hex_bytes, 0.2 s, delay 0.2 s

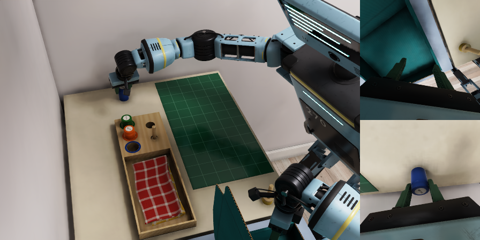R -233 1016 1245, -18 91 37, -91 -1 -42, 41. L 273 935 548, -1 100 0, 45 0 89, 69. Base. Camera 1066, 0 69 72, 100 -1 0

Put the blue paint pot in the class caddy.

7A780273B800800800B8D8008008008008008005E6800800800
